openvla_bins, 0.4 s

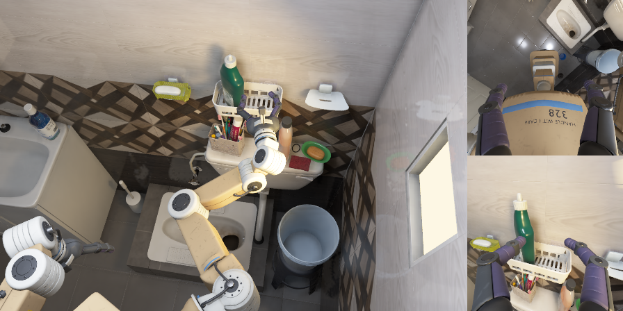R 72 -175 1185, -9 -80 59, 99 -11 0, 65, tips 0 -41 146, 0 41 147. L -354 262 920, 6 47 88, 81 -54 23, 126, tips 0 75 146, 0 -74 147. Camera 2379, -6 -47 -88

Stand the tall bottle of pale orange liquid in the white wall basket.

138 143 119 128 142 154 132 128 128 128 128 128 128 129 128 128 128 128 128 255 128 128 128 128 128 128
